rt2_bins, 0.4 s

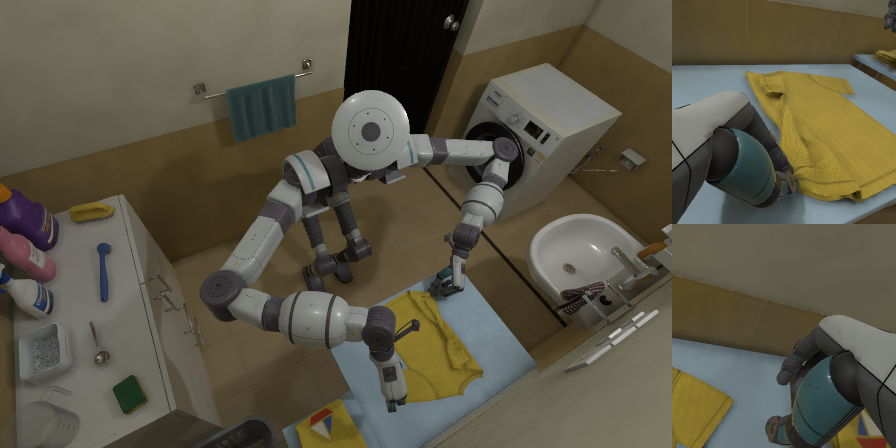R 808 -258 978, -1 16 -99, 93 -35 -7, 41, tips 21 27 153, 30 88 154, 6 88 155. L 601 121 822, -8 -63 -77, -99 13 -1, 0, tips 25 -48 154, 25 -66 155, 9 -56 79. Base. Camera 864 -553 2055, -48 32 -82, 48 88 6

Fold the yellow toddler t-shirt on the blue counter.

0 128 128 128 128 128 128 168 128 128 128 128 128 128 128 128 128 118 137 144 156 128 144 255 128 129 129 128 128 129 128 128 128 128 128 128
